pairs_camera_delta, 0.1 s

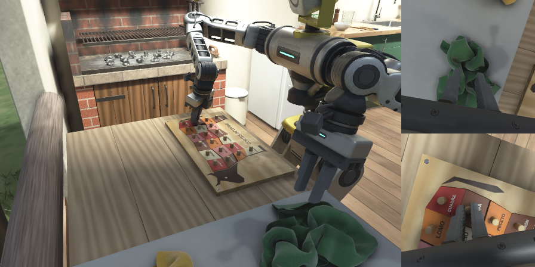R -21 -59 1098, -19 71 67, 59 -47 66, 11. L 189 99 505, -22 91 35, -44 -42 80, 25. Base. Camera 498, 0 -88 -47

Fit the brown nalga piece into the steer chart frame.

R: position x=+2 y=+2 z=+1 rotation rx=-1.5 ry=-1.9 rz=+3.5 grip=-3 | L: position x=+0 y=+0 z=+0 | base forward=+0 left=+0 turn_left=+0.0
